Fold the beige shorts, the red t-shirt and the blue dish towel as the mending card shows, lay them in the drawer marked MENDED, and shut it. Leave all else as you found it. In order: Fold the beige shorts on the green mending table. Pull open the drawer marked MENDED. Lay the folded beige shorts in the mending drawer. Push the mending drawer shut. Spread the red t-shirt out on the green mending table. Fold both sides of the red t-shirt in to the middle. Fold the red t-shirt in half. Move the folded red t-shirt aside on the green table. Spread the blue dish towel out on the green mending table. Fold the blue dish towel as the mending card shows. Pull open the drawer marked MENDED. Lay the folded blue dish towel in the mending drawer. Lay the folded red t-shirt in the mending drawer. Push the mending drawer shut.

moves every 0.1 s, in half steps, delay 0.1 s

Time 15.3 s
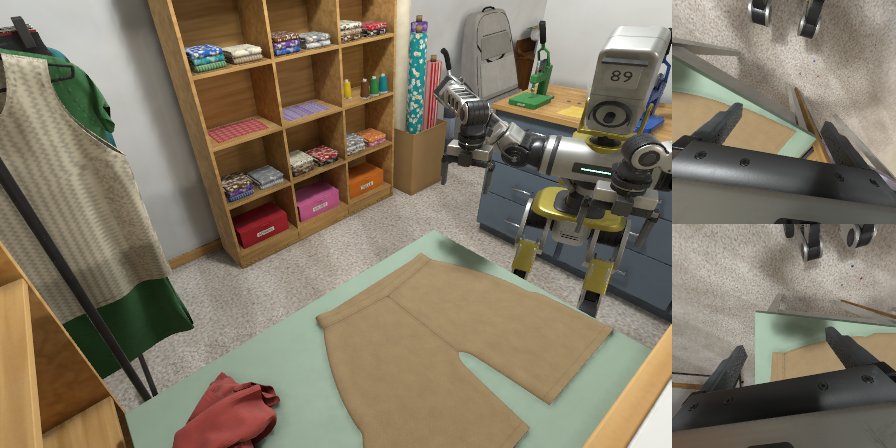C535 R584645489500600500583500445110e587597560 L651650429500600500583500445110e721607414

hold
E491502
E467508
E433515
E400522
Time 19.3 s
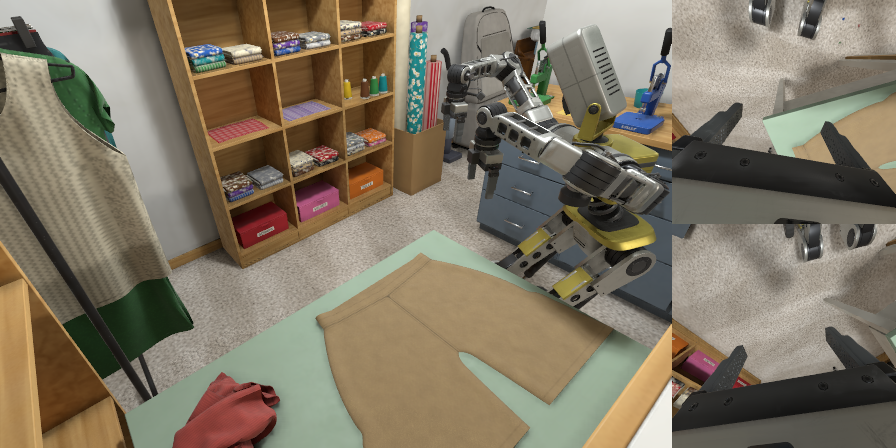C535 R603645589500600500508500400110e658597629 L597650499500600500508500400110e631607433

B500500414
B500500415
B500500417
B500500419
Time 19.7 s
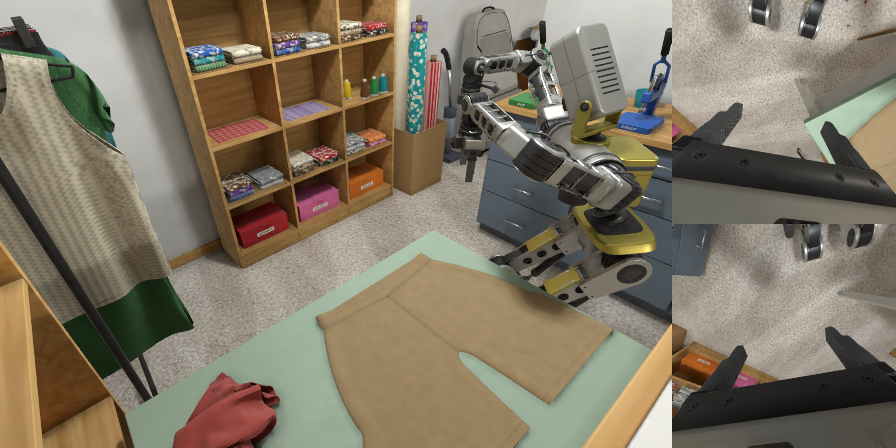C535 R623645610500600500483500401110e687597636 L595650525500600500483500401110e611607452

B500500422
B500500424
B500500427
B500500431
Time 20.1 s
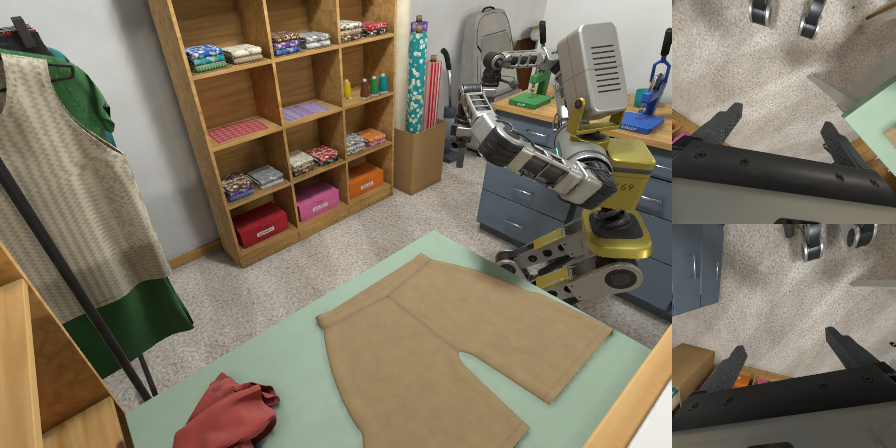C535 R649645626500600500458500409110e721597633 L600650550500600500458500409110e596607480

B500500436
B500500441
B500500445
B500500450
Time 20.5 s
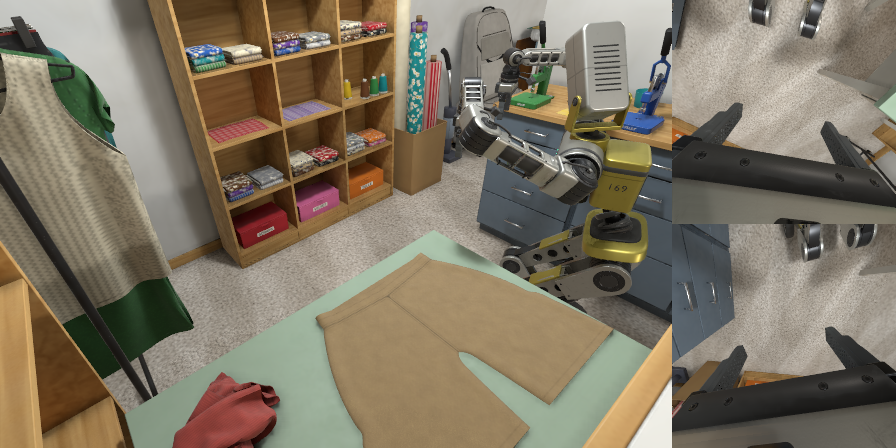C535 R667645632500600500444500417110e736597629 L606650565500600500444500417110e591607494

R498500498 L500500498 B500500455
B500500461
B500500467
B500500473
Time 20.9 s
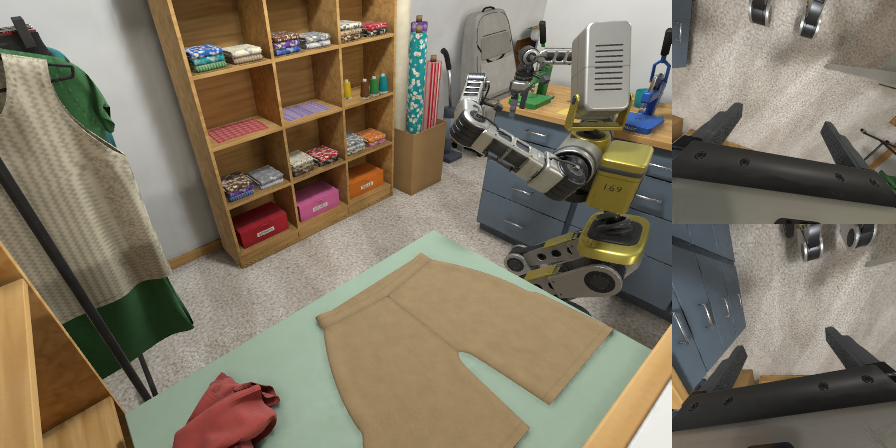C535 R683645635500600500433500426110e753597621 L614650577500600500433500426110e588607511

B500500479
B500500485
R498500500 L498500498 B500500492
hold
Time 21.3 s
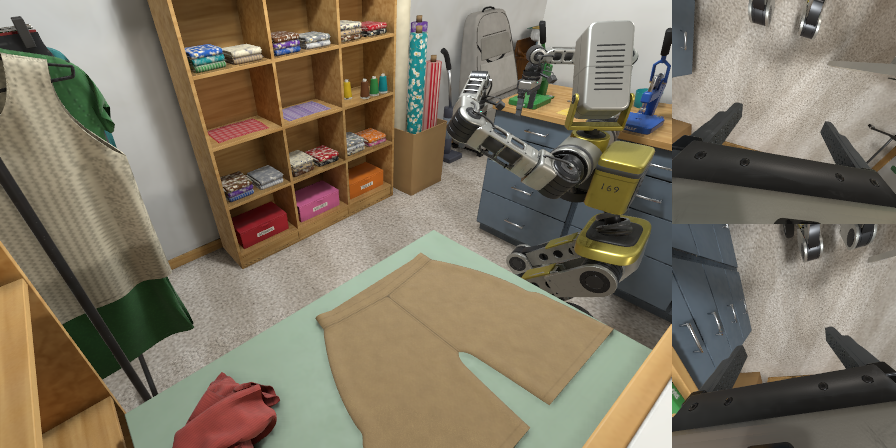C535 R688645635500600500429500429110e758597618 L616650581500600500430500429110e588607516

B502500506
B505500515
B509500525
R498500500 B511500533
